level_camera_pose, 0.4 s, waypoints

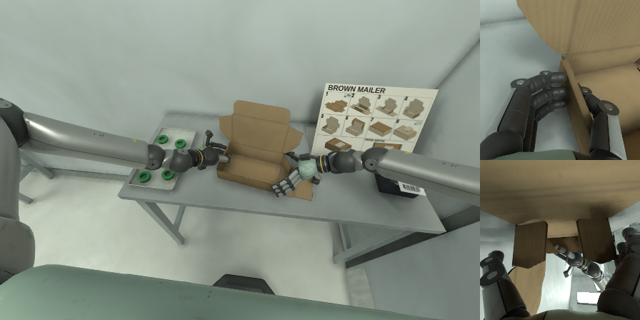R 146 574 410, -81 54 23, -27 0 -96, 126, tips 0 -97 130, 23 95 134, 0 94 134, -23 94 134. L -68 578 503, 51 57 64, 80 -6 -59, 5, tips 0 26 145, 23 0 137, 0 4 135, -23 7 134. Base. Camera 619, 0 78 63, 100 0 0
R537643352419554523473500404126t500500500i500500500m500500500r500500500 L483644376551557564580494441005t500500500i500500500m500500500r500500500 B500500500

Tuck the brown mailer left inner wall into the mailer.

R537644352419554523473500404126t500518513i500483511m500495502r500495503 L483645375551557564580495441000t500495499i500503498m500504498r500501500
